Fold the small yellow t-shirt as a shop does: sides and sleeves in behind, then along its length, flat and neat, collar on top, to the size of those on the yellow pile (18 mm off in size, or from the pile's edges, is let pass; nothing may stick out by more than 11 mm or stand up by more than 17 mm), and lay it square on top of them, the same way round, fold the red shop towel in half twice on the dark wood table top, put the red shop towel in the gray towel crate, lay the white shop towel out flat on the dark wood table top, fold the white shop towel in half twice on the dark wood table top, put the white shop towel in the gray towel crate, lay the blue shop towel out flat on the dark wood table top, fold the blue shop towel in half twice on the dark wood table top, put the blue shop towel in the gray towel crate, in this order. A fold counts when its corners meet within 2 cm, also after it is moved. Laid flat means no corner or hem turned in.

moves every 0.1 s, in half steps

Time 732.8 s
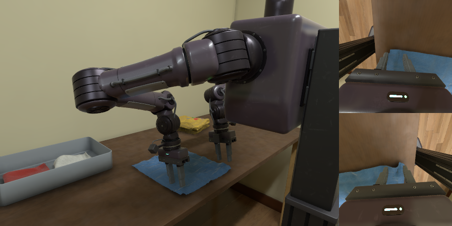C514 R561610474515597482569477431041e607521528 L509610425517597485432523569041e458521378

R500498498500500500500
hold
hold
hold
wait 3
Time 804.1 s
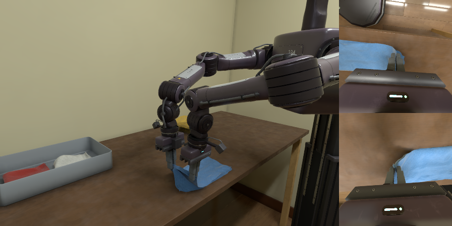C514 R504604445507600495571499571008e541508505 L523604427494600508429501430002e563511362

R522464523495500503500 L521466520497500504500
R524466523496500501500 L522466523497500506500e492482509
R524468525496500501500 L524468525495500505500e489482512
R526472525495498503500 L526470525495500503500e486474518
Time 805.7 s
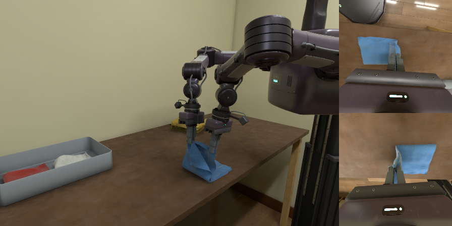C514 R523588465500599484570512570008e546501543 L541588446484599500430488430002e555492378

hold
hold
hold
hold
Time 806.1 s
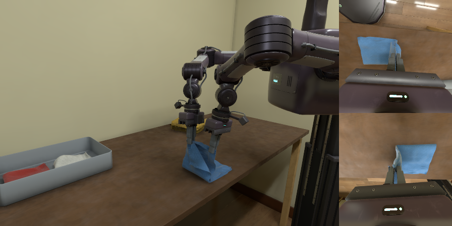C514 R523588465500599484570511570008e546501543 L541588446484599500430489430002e555492378

hold
R501498496
R499498496
hold
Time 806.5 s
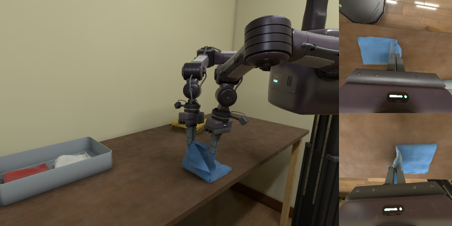C514 R523588464500599484570511570008e546501543 L541588446484599500430489430002e555492378

R500500498 L502498498
hold
hold
R502498500
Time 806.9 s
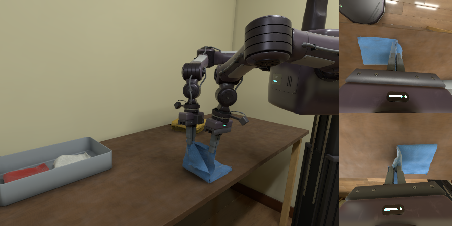C514 R522588464500599484570511570008e545501542 L541588446484599500430489430002e555492378

hold
hold
R507502505 L506502503500500502500
R512506511498500502500 L513506509
R517510516495498503500 L517512516497500504500
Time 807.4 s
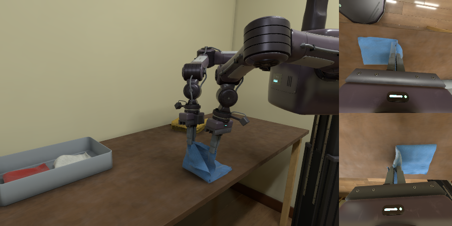C514 R523589465500599483570512570008e546501544 L542589446484599500430488430002e555493379

R521514520495498503500 L521514520497500506500e489498535
R522516521495500503500 L522514523497500506500e490488543
R521516520495500503500 L521514520497500506500e492490543
R519516518493500503500 L519516516497500506500
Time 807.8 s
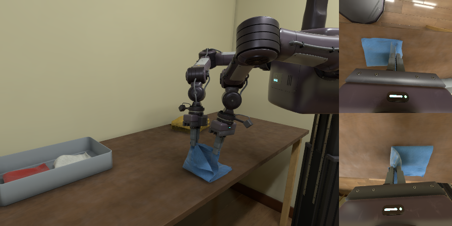C514 R527592470498598480570516570008e550503551 L546592451480598497430484430002e553491388

R519516516 L517514516497500506500
R520516514495500503500 L517516516497500506500
R518516514495500503500 L518516514497500506500
R515516515497500504500 L518516514497500504500
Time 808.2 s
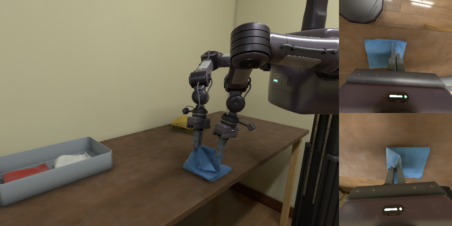C514 R531596473496597476569520569008e554506557 L550596455476597495431479431002e551494396

R516516513497500504500 L518516514497500504500
R516516511497500504500 L516516511497500504500
R516516511497500504500 L514516511497500504500
R514516511497500504500 L514518511497500504500
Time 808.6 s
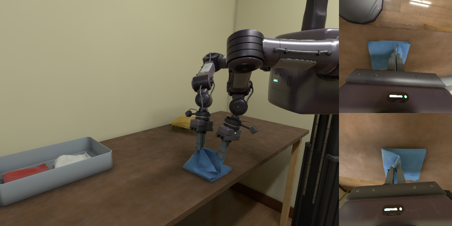C514 R534600476493596474569523569008e557508562 L553600458474596493431476431002e551497402

R513516509495500503500 L515516509497500504500
R511514506 L511512506497500504500
R509510504 L507510505498500502500
R504504501500500502500
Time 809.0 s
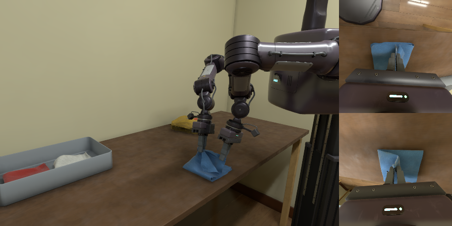C514 R536603478492596472568526568008e560510564 L555603460472596491432474432002e551500408

hold
hold
hold
hold
R504500501 L506502501
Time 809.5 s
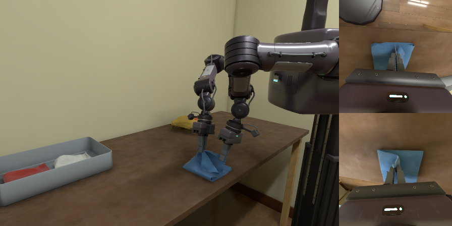C514 R536603478492596472568526568008e560510565 L555603460472596491432474432002e551500408

R506502503 L509504504
R509506506 L513506509500500502500
R511508506500500502500 L514508511
R513510507 L516510511498500502500
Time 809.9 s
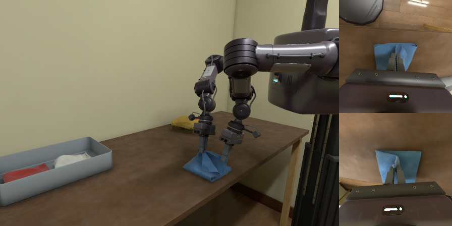C514 R537605480491595472568527568008e561510566 L557605462472595491432473432002e551502411

R511510508498500502500 L514510511
R511512508 L514512511
R511512508 L514512511
R511512506 L513512509
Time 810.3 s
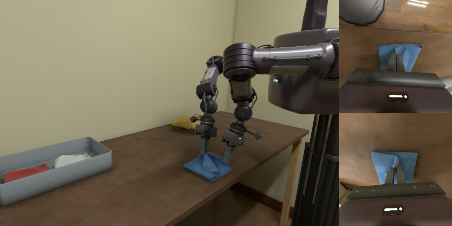C514 R539608482491595471568528568008e564511568 L560608465471595490432472432002e552504415

R511512508 L513512509
R511512508 L513514509
R511512508 L511512508
R511512506 L509512506
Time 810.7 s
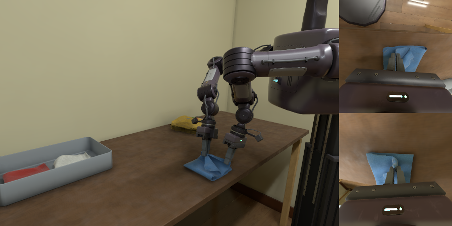C514 R541611484491595471568528568008e566513569 L562611467472595490432473432002e553507418

R511512506 L509512506e504506513
R509510506 L507510505e504502513
R509508506 L507508503
R507508503 L508508502
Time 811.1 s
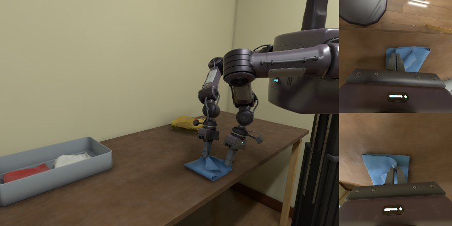C514 R543613485491595471568528568008e567513570 L563613468472595490432473432002e554508421

R506506501
R504502501 L502502500
hold
hold
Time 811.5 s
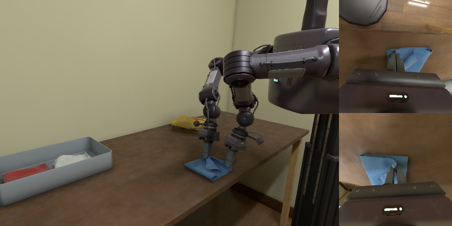C514 R544614486491595471568528568008e567514571 L564614469472595490432473432002e554509421

L502498498
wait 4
R500498498 L503498496
hold
hold
hold
R501498496500500500505 L499498496500500502510
